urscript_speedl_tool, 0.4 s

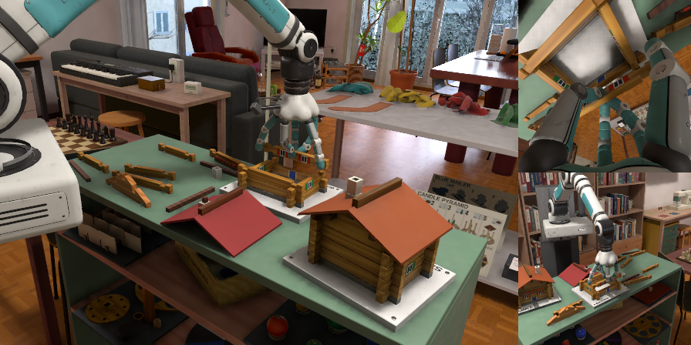R 98 372 1017, 4 100 5, 62 -7 79, 9, tips 0 -13 145, 89 -29 145, 6 10 145, -7 10 145, -89 -29 145. Base. Camera 470, 1 39 92, 100 -3 0

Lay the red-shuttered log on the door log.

speedl(in_tool([-0.004, -0.002, 0.018, 0.00, 0.00, 0.00]), a=5)
rq_move(255)
set_thumb([0.000, 0.000, 0.000])
set_index([0.000, 0.000, 0.000])
set_middle([0.003, -0.003, 0.000])
set_ring([-0.003, 0.000, 0.000])
set_little([0.000, 0.000, 0.000])
set_base([0.000, 0.000, 0.000])
